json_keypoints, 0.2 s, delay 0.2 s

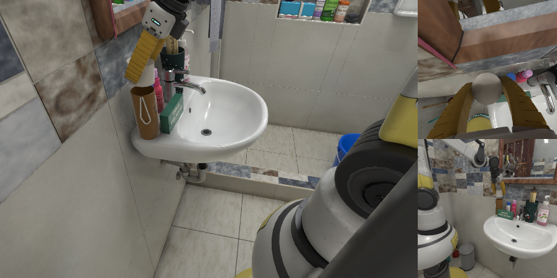R 522 175 1053, 36 36 -86, 71 -71 0, 61. Camera -3 343 1286, 62 -45 -64, -56 -83 4
{"arm": {"points": [479.0, 132.5, 1156.4, 493.4, 203.8, 1052.7, 550.7, 146.4, 1052.9]}}

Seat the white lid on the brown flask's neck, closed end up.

{"arm": {"points": [466.7, 120.3, 1129.2, 492.6, 196.3, 1033.1, 543.0, 145.7, 1033.2]}}
